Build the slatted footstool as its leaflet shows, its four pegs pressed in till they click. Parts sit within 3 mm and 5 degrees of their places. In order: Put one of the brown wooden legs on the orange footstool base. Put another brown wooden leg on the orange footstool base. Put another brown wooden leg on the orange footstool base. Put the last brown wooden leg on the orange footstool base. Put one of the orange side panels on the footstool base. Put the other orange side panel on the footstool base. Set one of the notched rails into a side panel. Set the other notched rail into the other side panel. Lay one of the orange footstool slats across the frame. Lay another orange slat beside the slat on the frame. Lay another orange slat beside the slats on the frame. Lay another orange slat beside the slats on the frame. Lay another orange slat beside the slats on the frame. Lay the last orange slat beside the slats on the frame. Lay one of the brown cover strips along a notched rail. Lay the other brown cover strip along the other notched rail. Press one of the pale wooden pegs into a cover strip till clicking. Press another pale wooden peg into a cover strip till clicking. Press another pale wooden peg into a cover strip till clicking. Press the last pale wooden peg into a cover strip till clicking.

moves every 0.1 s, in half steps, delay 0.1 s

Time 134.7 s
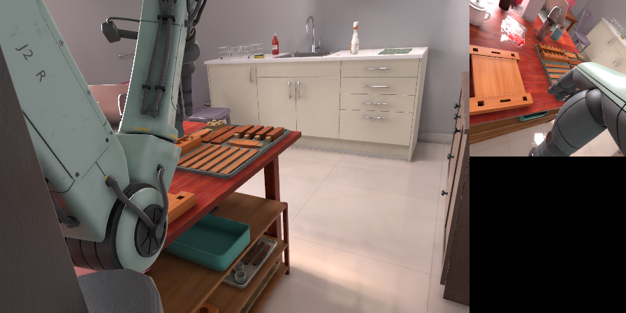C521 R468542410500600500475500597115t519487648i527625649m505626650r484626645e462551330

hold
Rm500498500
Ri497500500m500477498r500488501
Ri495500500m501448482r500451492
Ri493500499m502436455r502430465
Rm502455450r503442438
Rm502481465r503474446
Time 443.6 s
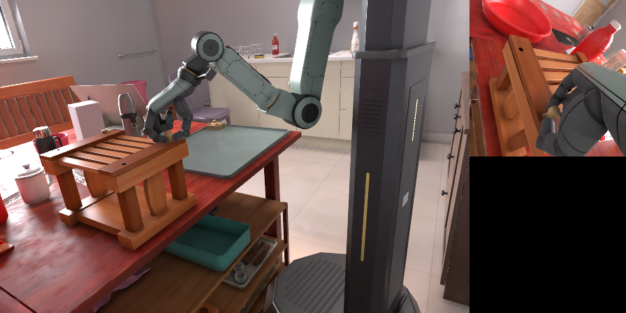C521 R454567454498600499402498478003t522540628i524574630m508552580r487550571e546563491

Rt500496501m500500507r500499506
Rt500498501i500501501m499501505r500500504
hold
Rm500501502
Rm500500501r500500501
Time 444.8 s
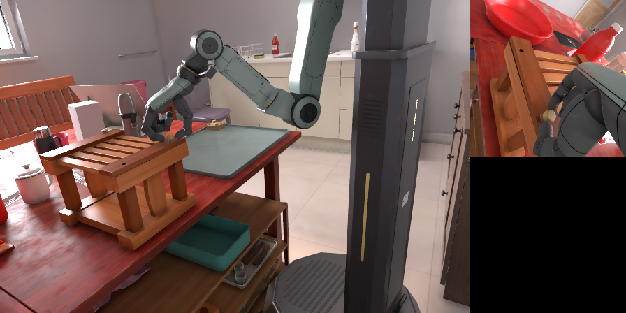C521 R454566454498600499404498473013t522534629i523579631m508553590r487548580e546562491

R500500500500468500500
R500500500500468500500
R500500500500468500500
R498500500500468500500
R498500500500468498500
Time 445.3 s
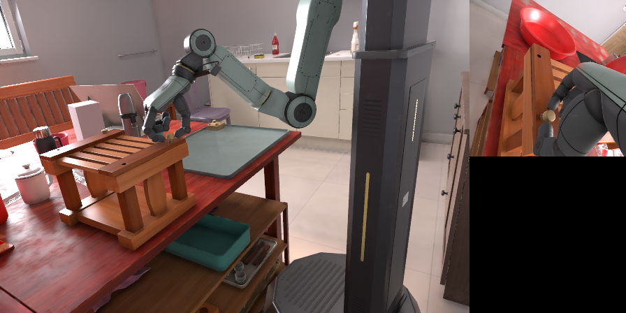C521 R453566454498600499416498445013t522534629i523579631m508553590r487548580e543562493

R500500500500468498500
R500500500500468500500
R500500500500468500500
R498498500498470500500
R498500500498476500500
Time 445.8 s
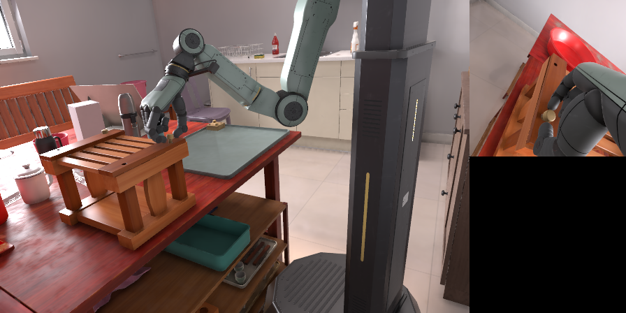C521 R453566454498600499437498422013t522534629i523579631m508553590r487548580e537561493

R500500500500482498500
hold
R500500500500498500500
Rt500501500i500499500
Rt500504500i500495500
Rt500505500
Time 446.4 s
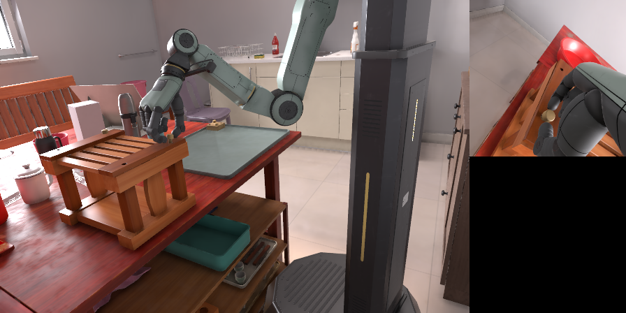C521 R453566454499600498447498415012t522534629i523578631m508553590r487548580e534560494

Ri500495500
Ri501494500
hold
Rt500498499i500499499
Rt501501498i500498498m500500498r500500498
